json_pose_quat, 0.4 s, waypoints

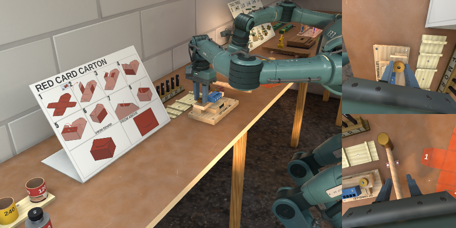R 482 -17 106, 20 -2 -98, -11 -99 0, 40. L 517 222 72, 0 0 -100, 96 -28 0, 28. Base. Camera 38 1268 613, 45 -76 -47, -87 -49 -4
{"right": {"position": [0.482, -0.017, 0.106], "rotation": [0.004, 0.993, -0.056, 0.102], "gripper": 0.040}, "left": {"position": [0.517, 0.222, 0.072], "rotation": [0.000, 0.800, 0.601, -0.002], "gripper": 0.028}, "base": [0.000, 0.000, 0.000]}

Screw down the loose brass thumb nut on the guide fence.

{"right": {"position": [0.483, -0.009, 0.093], "rotation": [0.015, 0.968, -0.055, 0.243]}, "left": {"position": [0.516, 0.223, 0.072], "rotation": [0.001, 0.981, 0.195, 0.002], "gripper": 0.025}}
